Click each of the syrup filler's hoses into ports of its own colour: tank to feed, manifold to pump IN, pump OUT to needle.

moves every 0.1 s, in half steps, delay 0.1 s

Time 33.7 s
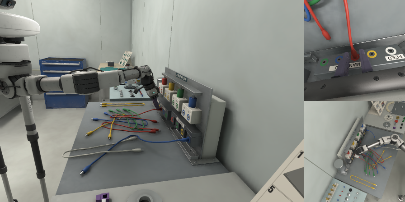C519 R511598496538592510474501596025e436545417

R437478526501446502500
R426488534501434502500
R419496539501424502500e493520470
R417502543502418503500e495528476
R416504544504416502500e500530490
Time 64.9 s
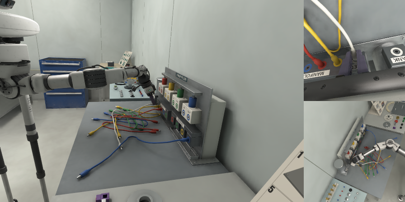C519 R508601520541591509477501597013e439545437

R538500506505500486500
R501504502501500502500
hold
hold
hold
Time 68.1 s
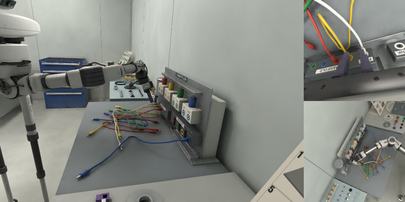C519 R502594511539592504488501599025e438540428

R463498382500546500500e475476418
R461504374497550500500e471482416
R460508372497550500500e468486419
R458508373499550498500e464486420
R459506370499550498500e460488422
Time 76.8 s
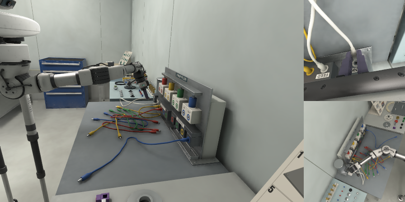C519 R495601545535593508478500598012e437545458

hold
hold
hold
R503500498
R506498495
R508498494500500503500
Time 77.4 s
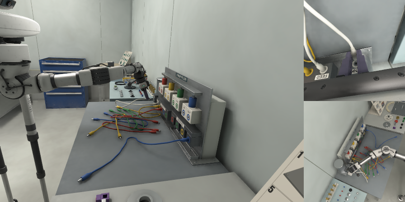C519 R496601545535593508478500597012e437546458

R508498497
R510500500
R510500503
R510502503
R510502503
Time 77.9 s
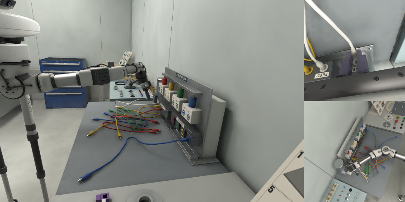C519 R498601544534594508478500597012e437546459

R510502503
R510502503
R511504501500500497500
R512502503
R512500503500500497500
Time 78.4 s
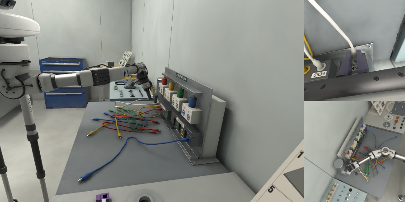C519 R501602545535593508477500597012e437547461

R515500503
R518500504502500496500
R521498504504500495500
R524498505502500493500
R528498507
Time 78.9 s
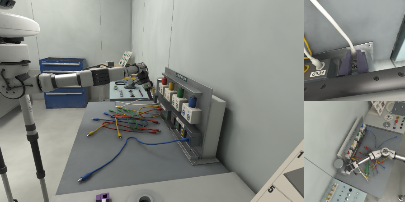C519 R502602545534594508478500597012e436548462

R530498507503498490500e498494507
R533498507506498488500
R536500508
R536498508505500486500
R501504502500500500500
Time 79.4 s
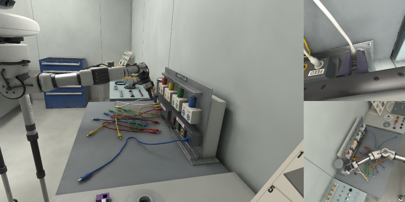C519 R503602545534594507477501597012e436547464

hold
hold
hold
hold
hold
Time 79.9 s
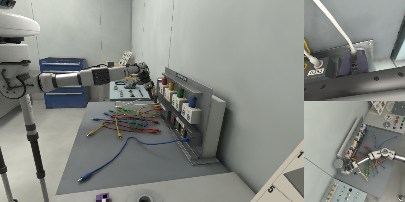C519 R504602545535593507477501597013e436547464

R497504500499500506500
R494504499499500508500
R493504500
hold
hold
R500500500500500500500
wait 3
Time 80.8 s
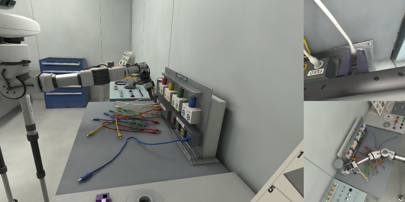C519 R504602545533594507477500597013e436548465

R500500500500500500512
hold
hold
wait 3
R497498500
R492496499500500503500
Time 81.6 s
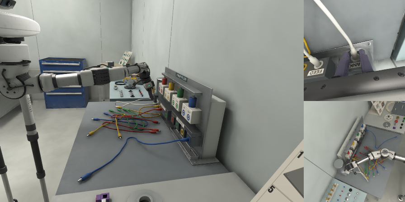C519 R504602545533594507478500597025e436548465

R489488496498500504500
R488478491
R487470480
R488468461500502500500
R491470439499504498500
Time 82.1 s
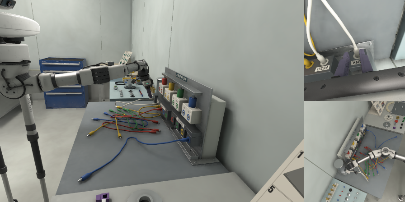C519 R501597542531595507478501597025e436545462

R495476418499506498500e510476414
R502482400500506500500e507474404
R510488384500508500500
R516496372500508500500
R520500369500508500500e491496393
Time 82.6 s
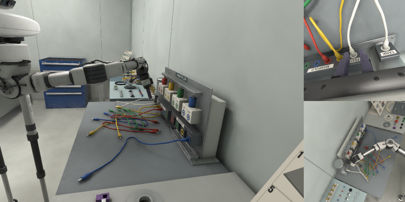C519 R501591518533594505483501599025e438540439

R523506372500508500500e486494403
R523512379500508500500
R520522389500508500500
R518530405500506500500
R514536426497504500500e485514451
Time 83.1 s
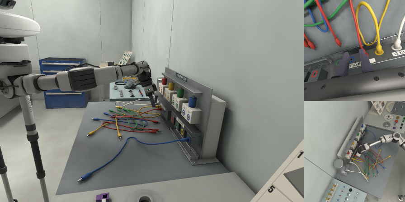C519 R507594487534594503490500600025e435541413

R510536447497504500500
R506532465
R504524482
R502516493
R502508499
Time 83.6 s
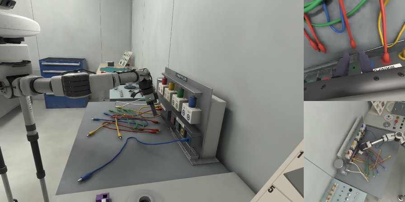C519 R509602477534594502492501600025e432545405

hold
R500500500
hold
R500502500
R500510500502502499500
R500522500
R502534499502504499500
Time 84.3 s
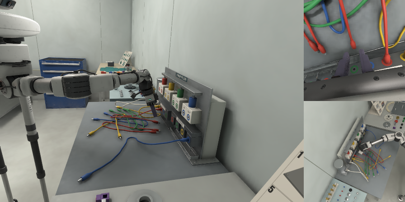C519 R509603477535594502492501600025e432546405

R502540499e502516499
R502538499500504500500e500510500
R500530500e501508502
R500520500e500510500
R500512500
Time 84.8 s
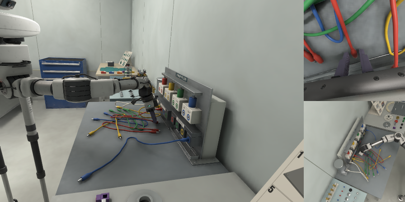C519 R509612477535594501495500600025e433550405

hold
R500500500500500500475
hold
hold
hold
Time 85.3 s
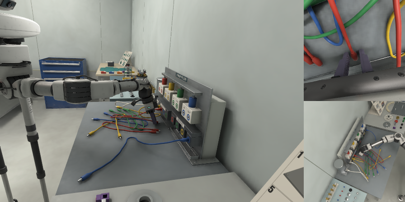C519 R509614477535594501495500600018e433550405

hold
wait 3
R500494500
R500488500
R498474501
R498460504500498497500
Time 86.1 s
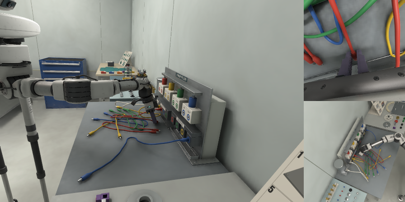C519 R509613477535594501495500600013e433550405

R497442515
R492428526501496494500e499462508
R488416544500494490500e499452516
R485412557501492484500e500454520
R482412575501490482500e501458527
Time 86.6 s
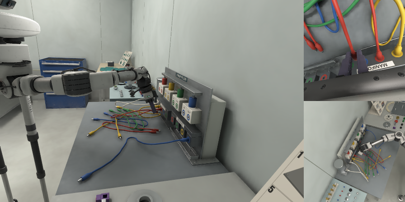C519 R507597482539592503493500600013e432542406

R477414585503488480500e502456536
R477420591504488479500e503460540
R479432591504488479500e503470540
R485450579504488482500e504478538
R491468564503490485500e504488532
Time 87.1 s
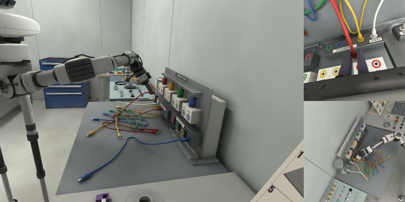C519 R502576503554584509483500599013e433532415

R500486546503494488500e504494525
R504500532501496492500
R508512517
R508516507
R506514501
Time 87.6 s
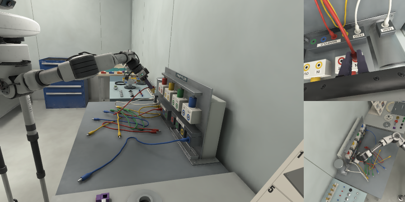C519 R502573514561578514478501597013e434531422

R504510499
hold
R503502500
hold
hold
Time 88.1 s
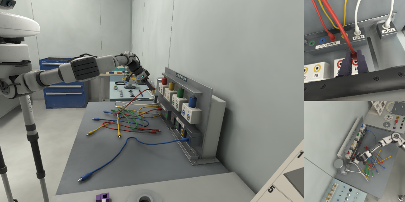C519 R503575514561578514478500597013e435532422

hold
R502500499501500502500
R503498498499500506500
R506496495499500508500
R508496497499500511500
R508498497499500508500
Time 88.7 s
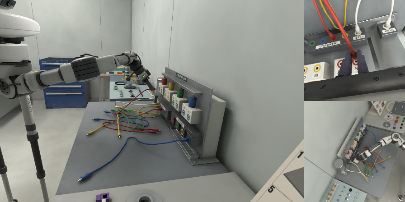C519 R504575514558580513477500597013e435533423

R508498501
R510498503
R510500503
R510502503
R511502501
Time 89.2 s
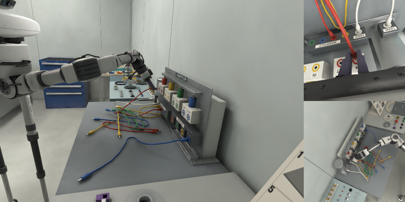C519 R506574514555582513477500597013e436533425

R510502503
R511502504
R512502503
R514500502500500497500
R515500503
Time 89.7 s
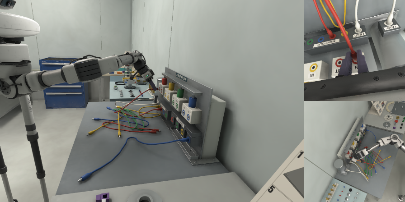C519 R508575514555583513478500597013e436534426

R519500505e499498506
R521500504502500496500e500496507
R524500505
R528500507502500493500
R530500507
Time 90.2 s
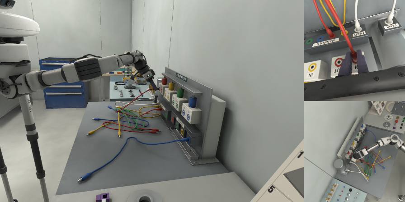C519 R509575515555583512478500597013e436534427

R533500507503498490500
R539500508503498488500
R536498508
R503504500500500500500
hold
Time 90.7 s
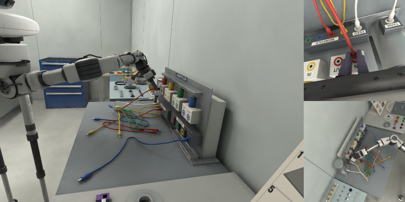C519 R510575515555583512478501597013e436534429

hold
hold
hold
hold
R501504502501500504500
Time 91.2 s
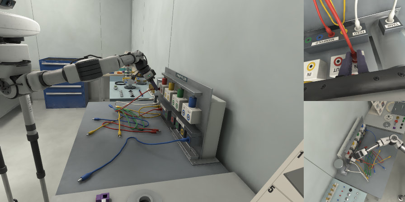C519 R510575515555583512478501597013e436534428

R498504501499500508500
hold
R496504501
hold
hold
R500500500500500500500
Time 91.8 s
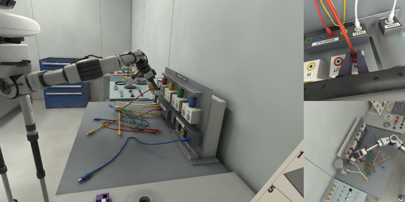C519 R510575515553584512478500597013e436534429

hold
hold
hold
R500500500500500500512
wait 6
R496498501
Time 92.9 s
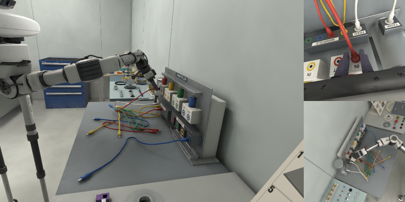C519 R510575515553584512478500597025e436534428

R492494499500500503500
R485486497498498504500
R479476496500494503500
R466470498500486503500
R455468497498476504503
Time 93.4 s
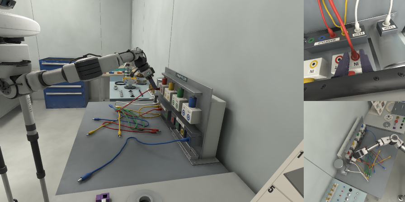C519 R507571514551585513475500597025e436533427

R442472499499460506500e490490457
R433478501498448507504
R423490501496438508500
R417502503494428509500
R415512504493424510500e498532464
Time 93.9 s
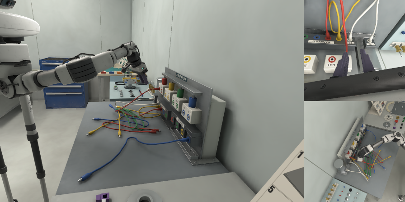C519 R490565514538587530437500578029e434532416

R415520504493422510500e499534473
R412526504492422509500e503538485
R414530503492422506500e507544492
R417542503491424504500e508542501
R420554504491426504500e508542504
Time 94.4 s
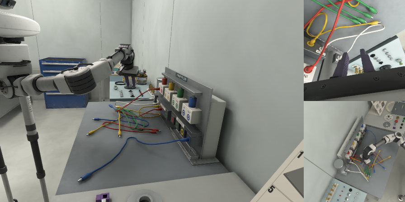C519 R468571515508591541402500520029e434542410

R424570503492432503500e509548508
R430580501493436500500e506548505
R440586501493446500500
R450586501494454499500
R463574501496466501500
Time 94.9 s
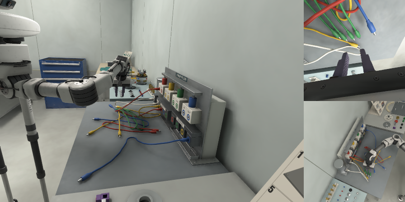C519 R450590516487594532406499465029e436554411

R473558501497476500500e501530504
R484540499497486500500e500512500
R493524500
R499512498
hold
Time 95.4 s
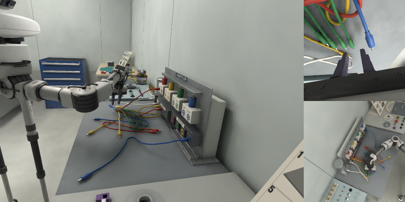C519 R444602516482594528413498450029e436561413

hold
hold
R498500501496502508500
R497500502489506516500
R495500504486508521500
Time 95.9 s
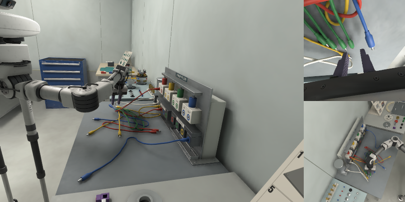C519 R444602516479594526413494451029e436561413

R494498505485508524500
R492498503487508525500
R492500503487510525500
R494500502487510525500
R495500504488510524500
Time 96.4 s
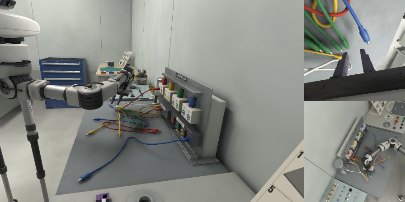C519 R443602517461590517413470461029e438561421

R495500504491508524500
R494502502491508522500e503508520
R499510498494506515500
R502518496
R504520495
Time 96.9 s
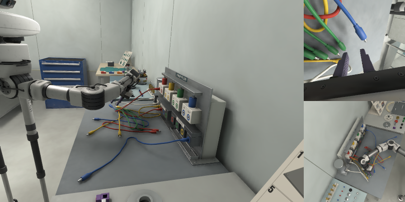C519 R442604517446583513418452469029e439564426

R502514496
R500508497
R502506499
R506504501
R507504502502498499500
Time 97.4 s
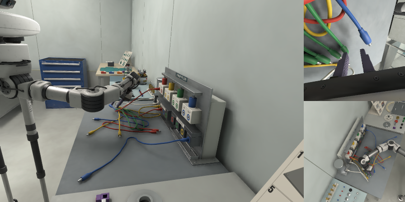C519 R442606516446583514418452469029e439566426

R507504502505496494500
R506506501507494487500e498492484
R504508499513492477500
R504510499517490472500
R503514498520488467500
